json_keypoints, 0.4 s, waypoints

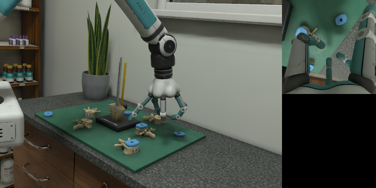R 627 -9 100, 19 -1 -98, -7 -100 0, 43, tips 0 -30 133, 108 -35 133, 17 24 133, -17 24 133, -112 -36 129. Base. Camera 87 -687 391, 52 82 -24, 85 -51 10
{"arm": {"points": [603.9, -8.1, 217.5, 628.9, 22.3, 99.8, 624.6, -40.7, 99.5], "thumb": [0.0, -29.9, 132.7], "index": [108.5, -35.4, 133.1], "middle": [17.2, 23.7, 132.8], "ring": [-17.5, 23.9, 133.1], "little": [-112.3, -36.4, 129.2]}, "base": [0.0, 0.0, 0.000]}

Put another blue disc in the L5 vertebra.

{"arm": {"points": [695.2, 9.6, 190.2, 711.8, 40.4, 71.2, 697.5, -20.9, 70.0], "thumb": [0.0, -30.0, 132.8], "index": [110.6, -36.4, 131.0], "middle": [17.1, 23.2, 132.7], "ring": [-17.3, 23.4, 133.0], "little": [-111.9, -36.7, 129.4]}, "base": [0.4, 0.4, 0.000]}
